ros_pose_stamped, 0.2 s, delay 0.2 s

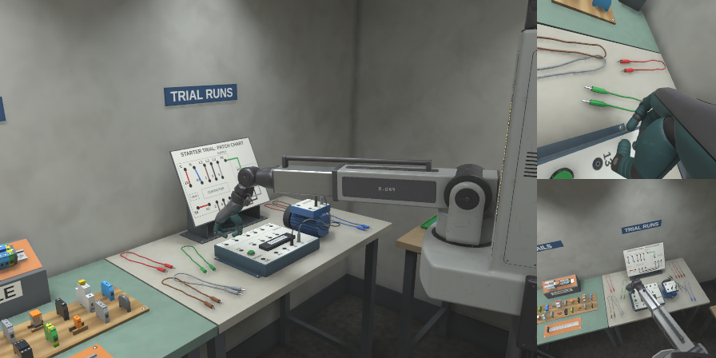R 772 15 91, -14 -13 -98, 90 39 -18, 1, tips 17 33 104, 19 63 104, 6 36 87, -9 32 78, -18 32 71. Base. Camera 69 1204 667, 41 -88 -26, -91 -42 -1
pose: {position: {x: 0.7723, y: 0.0152, z: 0.0911}, orientation: {x: -0.546, y: -0.833, z: 0.092, w: 0.026}}
gripper: {position: 0.0010}
thumb: {thumb_x: 0.0175, thumb_y: 0.0334, thumb_z: 0.1044}
index: {index_x: 0.0185, index_y: 0.0625, index_z: 0.1041}
middle: {middle_x: 0.0063, middle_y: 0.0361, middle_z: 0.0870}
ring: {ring_x: -0.0086, ring_y: 0.0316, ring_z: 0.0783}
little: {little_x: -0.0184, little_y: 0.0322, little_z: 0.0706}
base: {forward: 0.0000, left: 0.0000, turn_left: 0.000}

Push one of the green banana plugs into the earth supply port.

pose: {position: {x: 0.8208, y: 0.0491, z: 0.0656}, orientation: {x: -0.353, y: -0.932, z: -0.015, w: 0.075}}
gripper: {position: 0.0011}
thumb: {thumb_x: 0.0175, thumb_y: 0.0325, thumb_z: 0.1046}
index: {index_x: 0.0184, index_y: 0.0628, index_z: 0.1042}
middle: {middle_x: 0.0063, middle_y: 0.0362, middle_z: 0.0872}
ring: {ring_x: -0.0087, ring_y: 0.0317, ring_z: 0.0782}
little: {little_x: -0.0180, little_y: 0.0324, little_z: 0.0709}
base: {forward: 0.0000, left: 0.0001, turn_left: 0.000}
